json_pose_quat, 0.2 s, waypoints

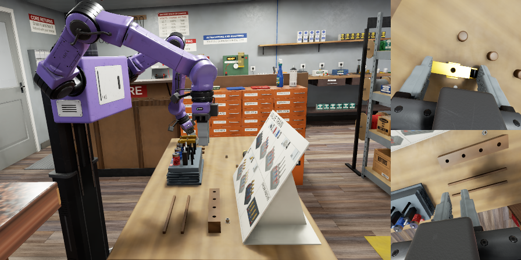R 579 -245 229, 0 0 -100, 8 -100 0, 18. L 364 394 36, 35 23 -91, 55 -84 0, 73. Base. Camera 782 -1055 474, -26 93 -25, 96 26 -5
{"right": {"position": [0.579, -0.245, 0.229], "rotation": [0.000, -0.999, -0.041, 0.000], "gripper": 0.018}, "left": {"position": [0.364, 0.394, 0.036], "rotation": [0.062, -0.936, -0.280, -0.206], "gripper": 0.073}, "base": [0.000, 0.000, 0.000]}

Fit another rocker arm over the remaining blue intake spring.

{"left": {"position": [0.363, 0.397, 0.040], "rotation": [0.034, -0.952, -0.285, -0.106], "gripper": 0.063}}
